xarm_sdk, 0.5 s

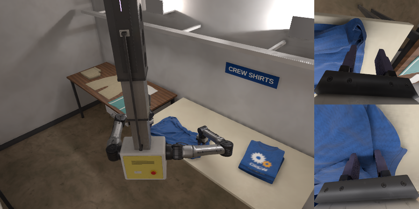R 412 -459 22, 2 3 -100, -67 -74 -3, 36. L 657 52 66, 18 16 -97, 70 67 24, 44. Base. Camera -1154 -232 1529, 83 8 -55, 5 -100 -7
right.set_servo_cartesian([411.8, -459.0, 21.7, -178.0, 0.1, -42.0])
right.set_gripper_position(328)
left.set_servo_cartesian([656.9, 52.1, 66.4, 166.1, 0.2, 133.9])
left.set_gripper_position(396)
base.move(0.0, 0.0, 0.0)

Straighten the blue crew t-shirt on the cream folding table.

right.set_servo_cartesian([415.3, -455.4, 18.2, -178.0, 0.1, -42.0])
right.set_gripper_position(227)
